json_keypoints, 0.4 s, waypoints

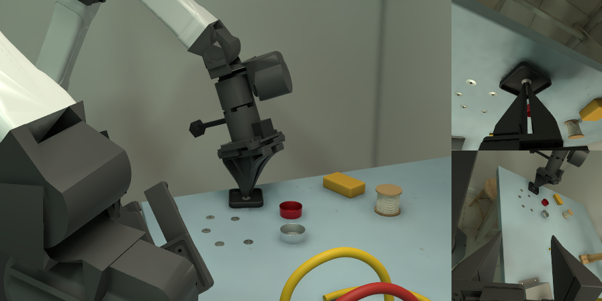R 254 -229 163, 38 80 -47, 87 -13 48, 75. L 432 128 21, 21 -28 -94, 80 60 0, 2. Camera 273 -726 414, 14 93 -34, 99 -16 -4
{"right": {"points": [208.6, -325.1, 218.8, 213.1, -222.9, 140.1, 295.4, -235.5, 185.7]}, "left": {"points": [407.2, 161.3, 133.3, 441.1, 134.6, 20.8, 423.2, 121.0, 20.8]}}

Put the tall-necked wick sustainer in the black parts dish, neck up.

{"right": {"points": [208.5, -325.1, 218.8, 213.0, -222.9, 140.1, 295.3, -235.5, 185.7]}, "left": {"points": [407.1, 162.4, 132.9, 447.1, 139.1, 20.6, 417.3, 116.3, 21.0]}}
